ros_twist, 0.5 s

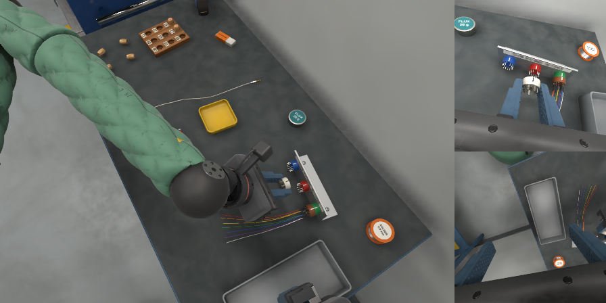R 540 63 261, 0 0 -100, 0 100 0, 110. L 655 288 71, 74 -6 -67, -4 -100 5, 24. Camera 484 158 622, 17 40 -90, 91 -41 -1

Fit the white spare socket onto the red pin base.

right_twist: {linear: {x: 0.000, y: 0.001, z: 0.000}, angular: {x: 0.00, y: 0.00, z: 0.00}}
right_gripper: {position: 0.110}
left_twist: {linear: {x: 0.041, y: -0.014, z: -0.073}, angular: {x: 0.06, y: -0.10, z: -0.07}}
left_gripper: {position: 0.000}
